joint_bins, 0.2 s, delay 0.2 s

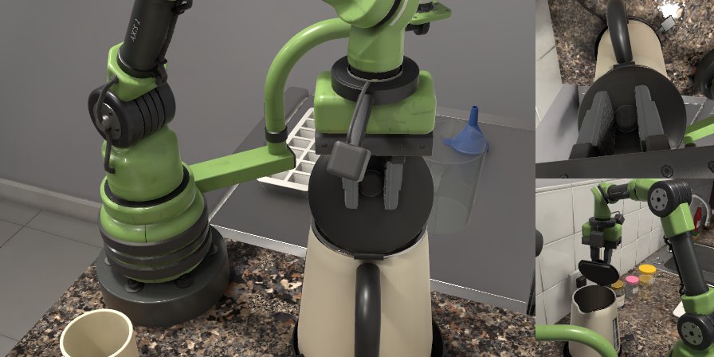R joints -30 23 83 -26 89 32, 279 164 296, 0 1 -100, -46 -89 0, 23. Camera 718 -80 663, -77 26 -58, 35 93 -6

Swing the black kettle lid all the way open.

129 129 126 128 129 126 3
